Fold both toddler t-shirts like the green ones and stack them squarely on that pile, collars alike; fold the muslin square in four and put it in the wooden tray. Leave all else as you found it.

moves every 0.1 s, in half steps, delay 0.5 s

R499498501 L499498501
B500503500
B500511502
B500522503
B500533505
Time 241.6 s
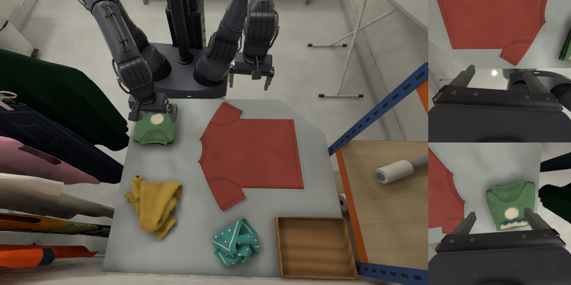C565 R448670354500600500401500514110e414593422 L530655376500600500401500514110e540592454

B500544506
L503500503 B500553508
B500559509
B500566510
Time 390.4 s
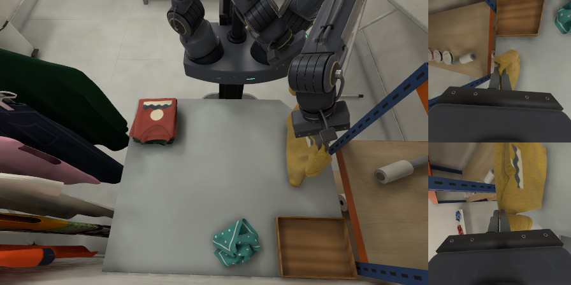C565 R570631362568563463433574503002e478550424 L567631305541587473410543504003e580565389

R449544505501498501500 L448542503500498494500
R448544503501498501500 L448544503500500494500
R448542503 L448542503500500494500
R446544505501500501500 L446544505503500494500
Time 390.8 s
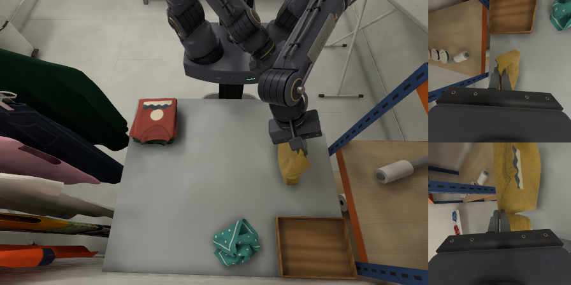C565 R560639362568563463433574503002e467553416 L557639306544586475412547504003e572568385

R446546505502500504500 L446544505501500493500
R446546505 L448544506500500494500
R446546505 L449544505497500494500e456542483
R445546503 L448544503497502494500
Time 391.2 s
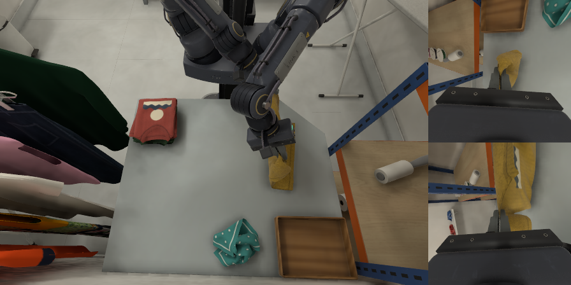C565 R548649363568565465432573503002e452561406 L545649306549584475414552504003e560575379

R445546503501500501500 L446544502495504493500
R445546503 L445546503495504493500
R446546505500500503500 L444546505497502494500
R446544505 L446544505497502494500
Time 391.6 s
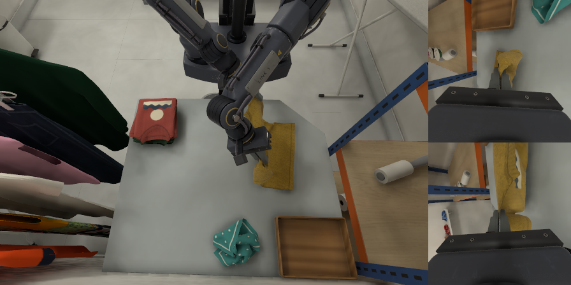C565 R538658363567566466430572503002e444566402 L535658307553582476417555504003e552581376

R446544505 L446542505495502493500
R446542505 L448540503495504493500
R448540503 L448540503494504495500
R449538505 L451538503494504495500
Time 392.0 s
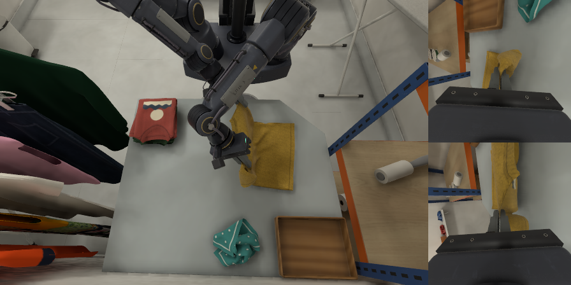C565 R525669364566567466430572504002e429578399 L522669307556578473420559504003e539593374

R453536503 L455534505495504493500
R462530503 L462528503497504494500
R470522503 L473522502496502496500
R480514504 L482514502497502497500
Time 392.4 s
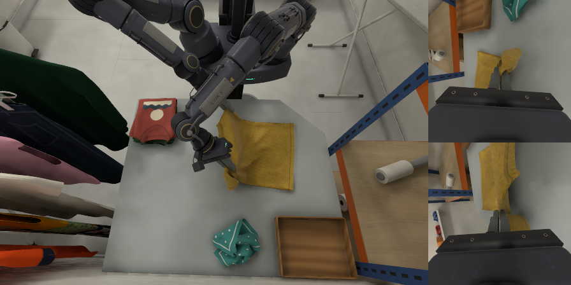C565 R515677364566567466430571503002e420585400 L512677308559575471422563504003e531602374

hold
R499500501
hold
hold
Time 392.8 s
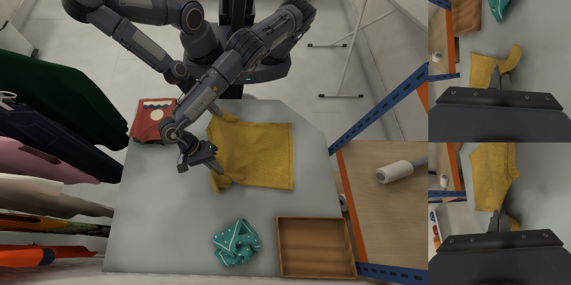C565 R505684365566567466430571503002e412593405 L502684308562572467425566504003e522615377

hold
hold
R504498501
R506498500 L504498501
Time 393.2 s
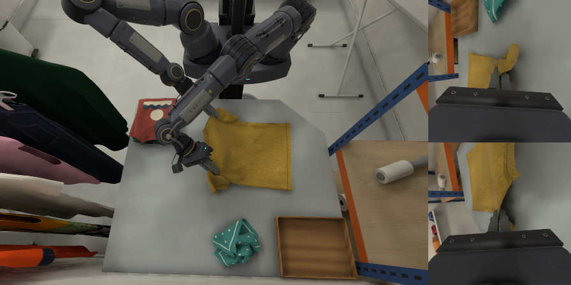C565 R502686365566567466430571503002e410594406 L500686308562571466426567503003e519620378

hold
hold
hold
hold
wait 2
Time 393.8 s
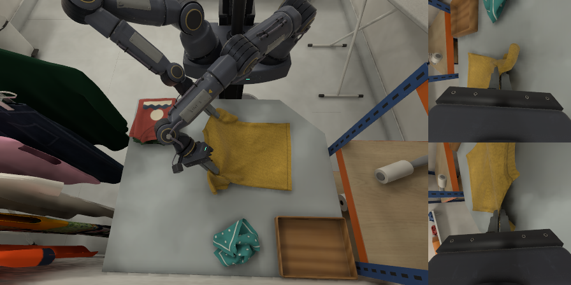C565 R503686365566567466430571503002e410594406 L500686308562571466426567503003e519620377

R506494497 L506492497
R508490494501500501500 L508486494499502501500
R514484491503500503500 L512480490499504501500
R518480487504500504500 L514476488497506503500
R519476485504500504500 L515474487496508502500
R519474485506500503500 L514474488496508502500
R518476489506500503500 L511478491497508503500
R515482492506500503500 L510482493497508503500
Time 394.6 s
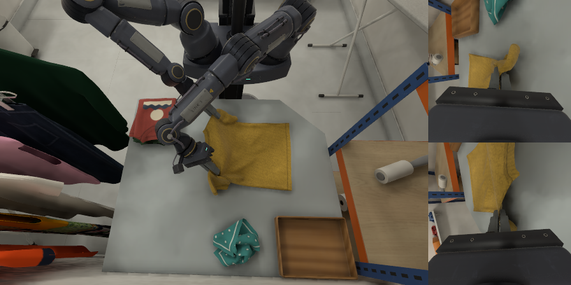C565 R503685363565568466429570504002e411593405 L501684307561571465425567504003e520618377

R510488495504500504500 L508488497497508503500
R507490498504498504500 L504494501496508502500
L502500507496506502500
R502498507503500503500 L499506513497502503500
